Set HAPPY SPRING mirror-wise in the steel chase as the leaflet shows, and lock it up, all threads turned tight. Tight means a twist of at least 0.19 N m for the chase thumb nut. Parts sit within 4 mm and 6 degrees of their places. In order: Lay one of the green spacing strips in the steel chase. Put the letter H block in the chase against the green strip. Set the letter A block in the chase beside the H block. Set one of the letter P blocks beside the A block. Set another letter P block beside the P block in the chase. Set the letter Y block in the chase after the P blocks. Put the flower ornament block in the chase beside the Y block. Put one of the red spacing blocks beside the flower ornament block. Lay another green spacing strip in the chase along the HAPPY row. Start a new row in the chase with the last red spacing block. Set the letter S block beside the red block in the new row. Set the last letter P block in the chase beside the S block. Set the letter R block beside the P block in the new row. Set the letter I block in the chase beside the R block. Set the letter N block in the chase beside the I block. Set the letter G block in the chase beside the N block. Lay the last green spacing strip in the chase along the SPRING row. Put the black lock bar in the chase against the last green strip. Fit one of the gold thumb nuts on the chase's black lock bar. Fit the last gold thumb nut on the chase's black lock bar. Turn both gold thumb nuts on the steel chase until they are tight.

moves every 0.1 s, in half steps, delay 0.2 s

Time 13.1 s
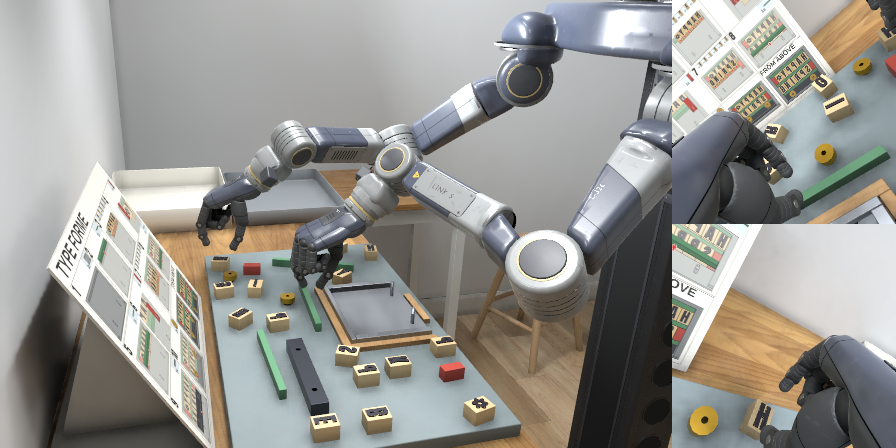C521 R447608521487599500401487502023t515520624i515573625m506543574r490541566l479539560e536574576 L492609481487599496596514522001t515465623i516443623m506457573r490460565l479461559e569577425

Lt500504501
hold
hold
hold
L504498499
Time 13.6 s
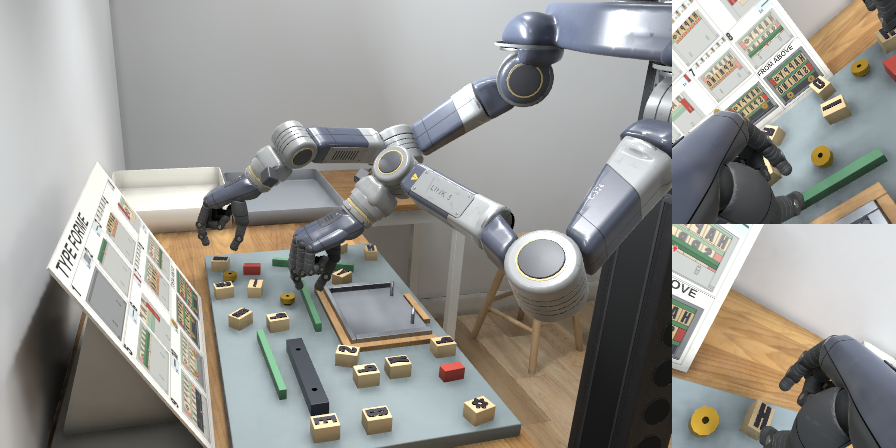C521 R447608521487599500401487502024t515520625i515574625m506544575r490541566l478539560e536574576 L492609481486599497596514522009t515470625i515437625m506456574r490460566l479461560e569577425

hold
hold
hold
L501510499
L500522500
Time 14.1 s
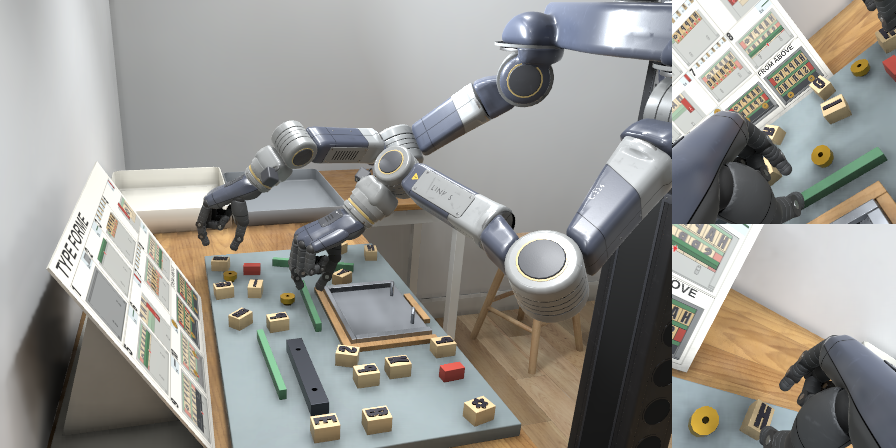C521 R447608521487599500401487502024t515520625i515574625m506544575r490541566l478539560e536574576 L492609481486599497596514522009t515470625i515437625m506456574r490460566l479461560e569578425

L501530501
L503528500
L501522499
L501516499
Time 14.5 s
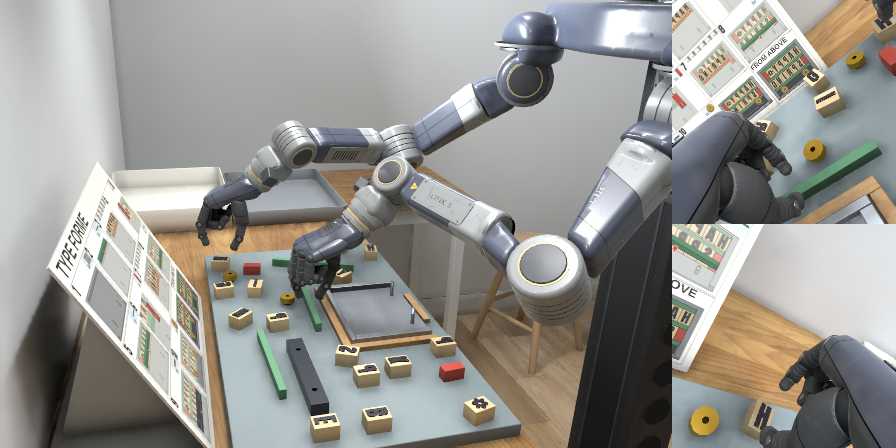C521 R447608521487599500401487502024t515520625i515574625m506544575r490541566l478539560e536574576 L492614481487599497596514522009t515470625i515437625m506456574r490460566l479461560e571579425

L503510500
hold
hold
hold
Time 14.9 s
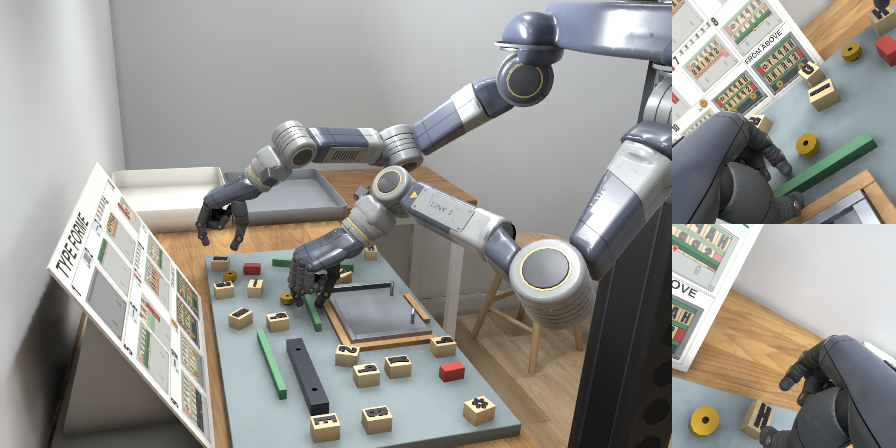C521 R447608521487599500401487502024t515520625i515574625m506544575r490541566l478539560e536574576 L492617481486599497596514522009t515470624i515437625m506456574r490460566l479461560e572581426

Lt500495500i500505500
hold
Lt500495500i501505500
L501500499t500495500i501505500
Lt500495500i501505500
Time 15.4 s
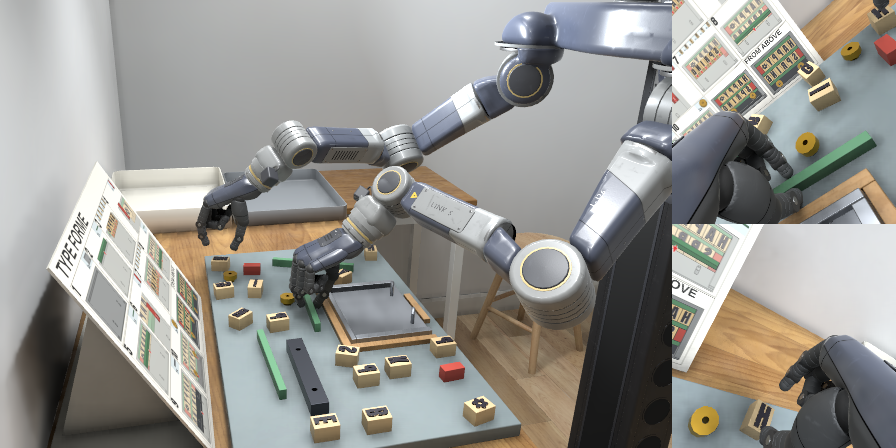C521 R447608521487599500401487502024t515520625i515574625m506544575r490541566l478539560e536574576 L492617481486599497596514522003t515466624i516441626m506456574r490460566l479461560e572581426

Lt500499499i500502499
Lt501494498i501506498m500500499r500500499l500500499
Lt501489496i502511496m500500497r500500497l500500497
Lt501487495i502512495
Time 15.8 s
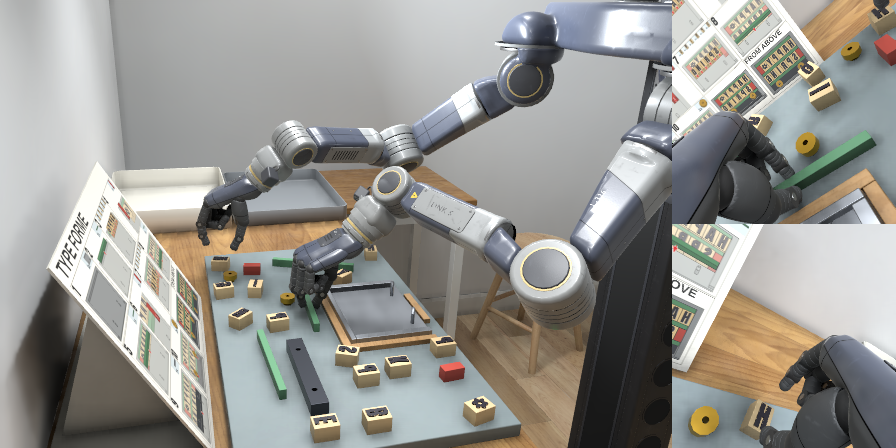C521 R447608521486599500401486502024t515520625i515574625m506544575r490541566l478539560e536574576 L492617481486599497596514522000t515465625i516442626m506456574r490460566l479461560e572581426

Lm500500497r500500497l501500497
L503492500t501487496i502513495m500500497r500500497l501500497
L503484500m500500497
L504470499m500500497r500500497l500500498e490486495
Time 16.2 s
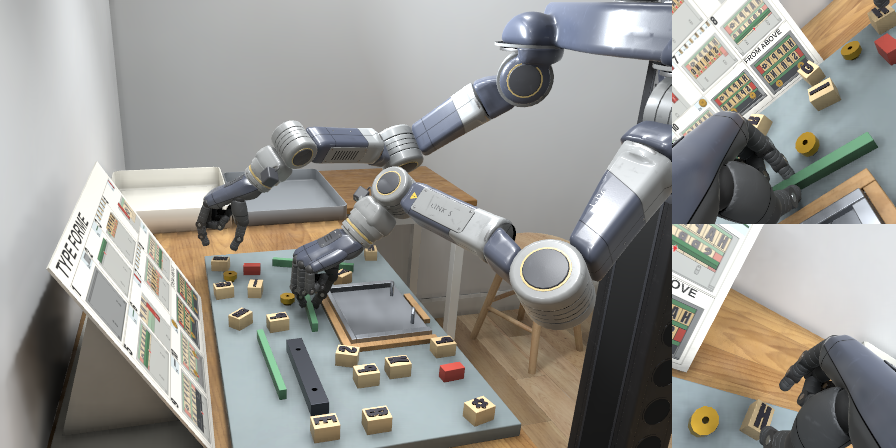C521 R447608521487599500401487502024t515520625i515574625m506544575r490541566l478539560e536574576 L492618481487599497596514522000t515463624i516444625m506456571r490460563l479461557e572581426

L509456495i501512496m500500497r500500497l500500498e488482492
L520454490500498500500e496488487
L539466481501496499500m500500497r500499498l500499498
L555484475
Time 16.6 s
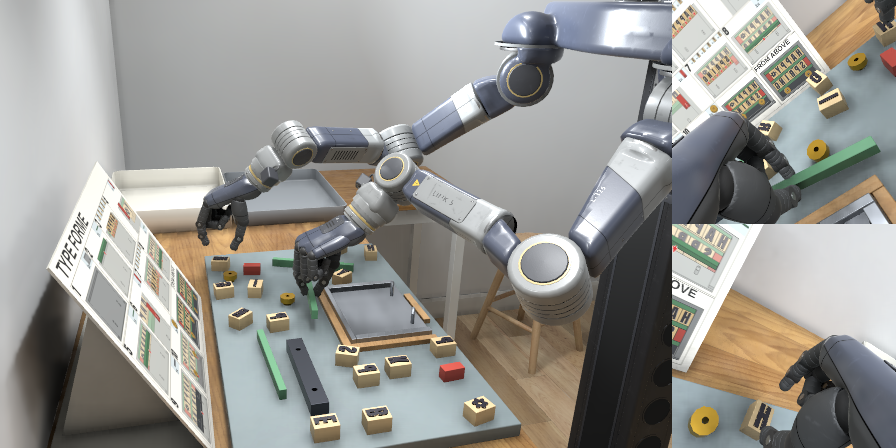C521 R447608521486599500401487502024t515520625i515574625m506544575r490541566l478539560e536574576 L493612481486599497596514522000t515463624i517444625m506456567r490460560l479461554e571579425

L562500471500498497500
L555508475500498497500t502487496m500499498r499499499l500499499
L539510481500498497500
L523508490500498497500
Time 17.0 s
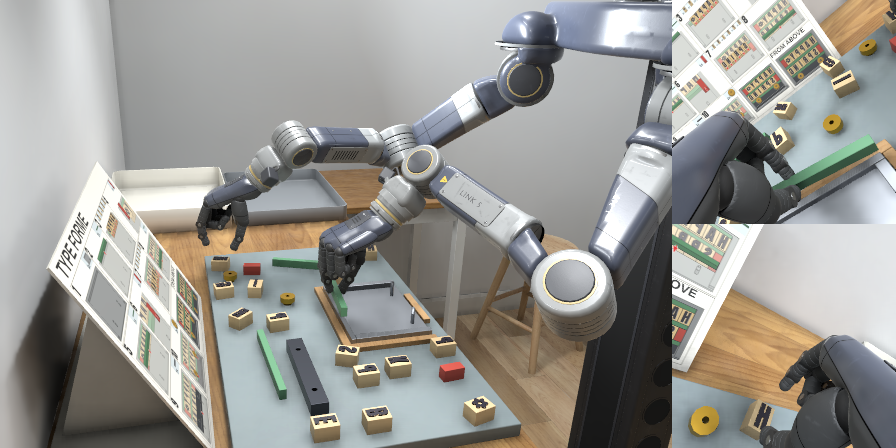C521 R447608521487599500401487502024t515520625i515574625m506544575r490541566l478539560e536574576 L504608475488599497596513525000t515463624i516444625m506456565r490459558l479460552e577582420

Lr500499499l500499499
hold
hold
hold
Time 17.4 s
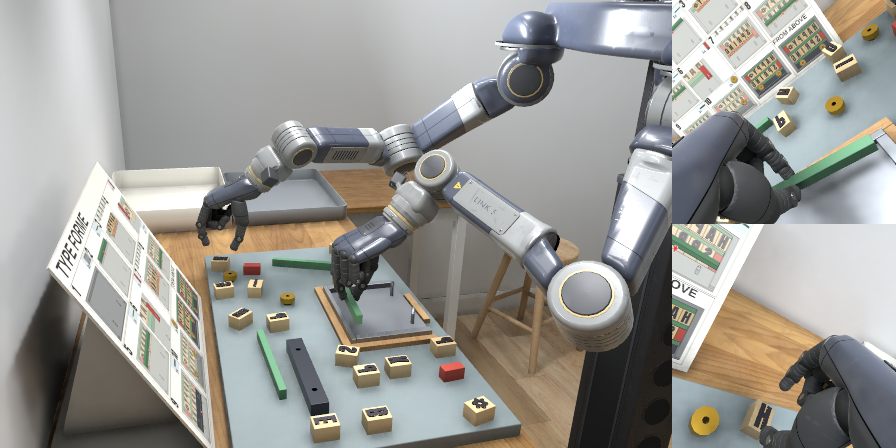C521 R447608521487599500401487502024t515520625i515574625m506544575r490541566l478539560e536574576 L508609473489599498596512526000t515463624i516444625m506455563r490458557l478459551e581584418

R503508500 L500506500497494497500
R503518500500502500500 L500514503495488494500e478492514
R501526501 L500514503495492494500
R501528501501502501500 L501512501496498498500
R503524500 L501508501497500500500
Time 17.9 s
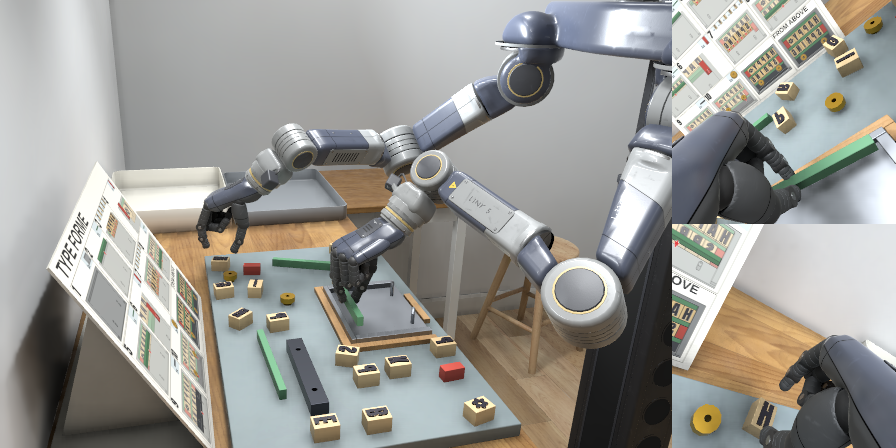C521 R447610521487599500401487502024t515520625i515574625m506544575r490541566l478539560e537575576 L508611474491600495595510530000t515463624i516443625m506455563r490458556l478458551e579584420

R504514499 L501506501
R503508500 L501502501
L503502503503500500500
R501502499 L501502501504500502500
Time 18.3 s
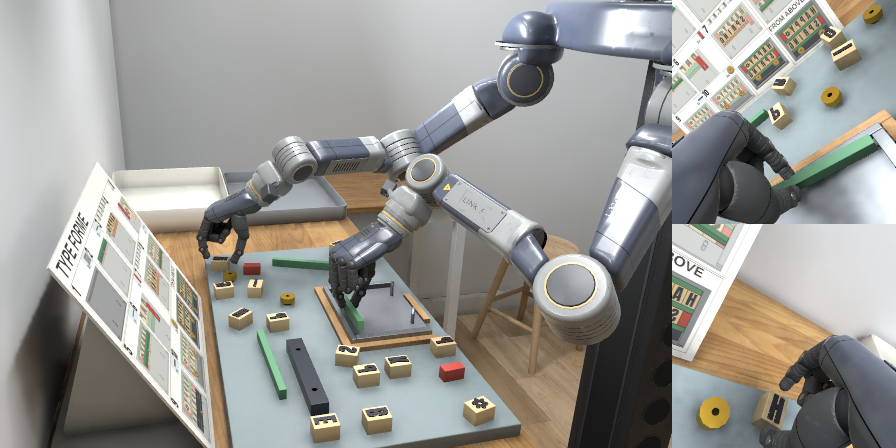C521 R447615521486599500401486503024t515520625i515574625m506544575r490541566l478539560e538577575 L508613474493599493595509531000t515463624i516443625m506455563r490458556l478458551e578583421

L501504499507500502500
L503506497507500502500
L503508497507500502500
L502506496
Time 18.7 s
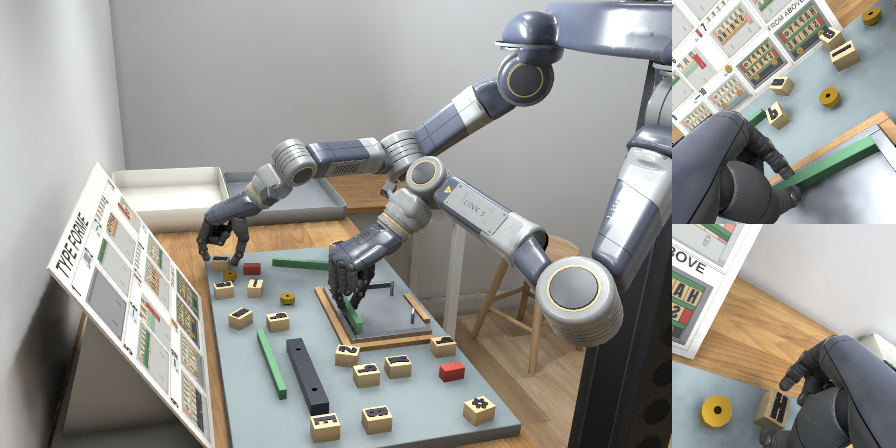C521 R447616521486599500401486503024t515520625i515574625m506544575r490541566l478539560e538577575 L508614474492600496595509531000t515463624i516443625m506455563r490458556l478458551e580584420

L500502497
L497502497
L494502497
Lt503487496r500499499
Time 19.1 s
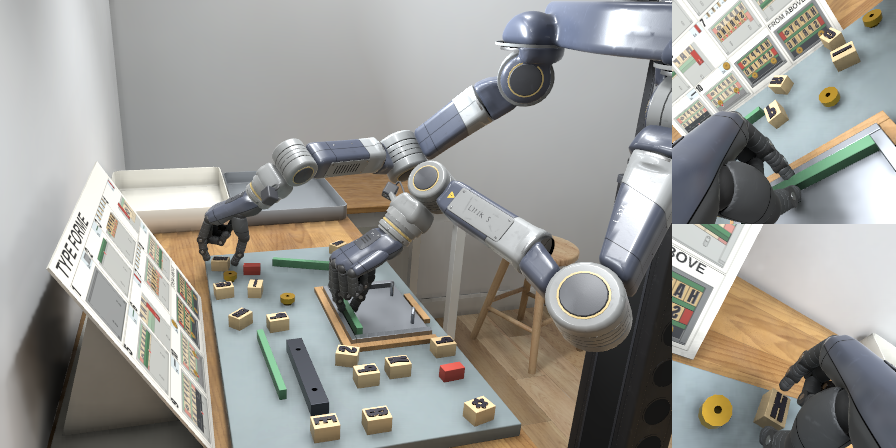C521 R447616521486599500401486503024t515520625i515574625m506544575r490541566l478539560e538577575 L508615474491600499595509531000t515464624i516444625m506455563r490458556l478458551e582585420

L499502499
hold
hold
hold
